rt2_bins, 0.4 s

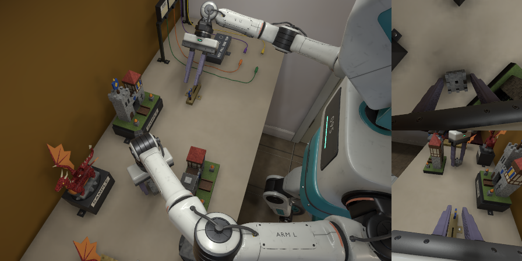R 592 -225 951, 3 72 -70, 100 -4 0, 29. L 580 172 856, 0 0 -100, -63 -78 0, 74. Base. Camera 349 446 1715, 17 -51 -84, -95 -31 0

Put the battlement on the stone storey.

0 128 128 128 128 128 128 197 128 128 127 128 127 128 186 128 128 128
